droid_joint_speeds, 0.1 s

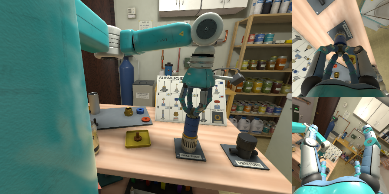R joints 75 13 -2 122 64 -84 125, 370 14 599, 31 95 -7, 91 -32 -25, 126, tips 0 -73 123, 72 0 123, 0 72 123, -72 0 123. L joints 54 64 -49 113 -100 96 -59, 423 301 151, 0 2 -100, -43 -90 -2, 20, tips 0 16 123, 16 0 123, 0 -17 124, -17 0 124. Torso joints 432. Base. Head 60 19. Camera 124 80 309, 48 82 -33, 86 -51 0

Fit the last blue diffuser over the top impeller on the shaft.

[0.00, 0.00, 0.00, 0.00, 0.00, 0.00, 0.00, 0.00, 0.000, 0.000, 0.000, 0.000, 0.000, 0.000, 0.000, 0.000, 0.000, 0.000, 0.000, 0.000, 0.13, 0.06, 0.09, 0.00, 0.17, 0.12, -0.01, 0.66, 0.000, 0.081, 0.000, 0.084, 0.000, -0.001, 0.000, -0.088, -0.001, -0.082, 0.000, 0.000, 0.000, 0.000, 0.000, 0.00, 0.00, 0.00]
